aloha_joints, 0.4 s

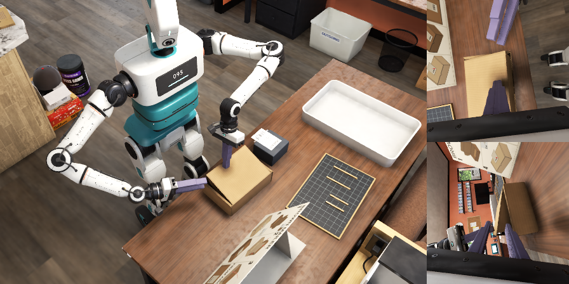R joints 22 69 -55 107 -10 30 -13, 440 -143 121, 40 90 -17, -31 -4 -95, 38. L joints 100 20 -104 106 -94 63 0, 445 -17 136, 19 -23 -95, -98 -7 -17, 0. Torso joints 395. Base. Camera 1129 -709 1408, -48 44 -76, 68 74 0
[1.748, 0.357, -1.819, 1.846, -1.638, 1.098, 0.000, 0.00, 0.385, 1.211, -0.968, 1.873, -0.168, 0.532, -0.227, 0.30, 0.395, 0.000, 0.000, 0.000]

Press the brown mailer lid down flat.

[1.713, 0.360, -1.841, 1.854, -1.675, 1.067, -0.030, 0.00, 0.386, 1.210, -0.969, 1.873, -0.169, 0.532, -0.226, 0.30, 0.395, 0.000, 0.000, 0.000]
